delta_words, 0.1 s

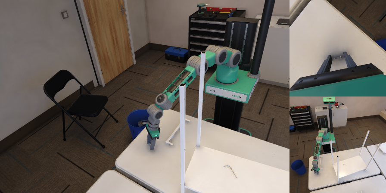R -77 1035 910, -20 98 -7, -33 0 94, 46. Camera 1050, -6 58 81, 99 11 0

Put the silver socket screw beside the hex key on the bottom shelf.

R right 0 tipaway 0 close 37
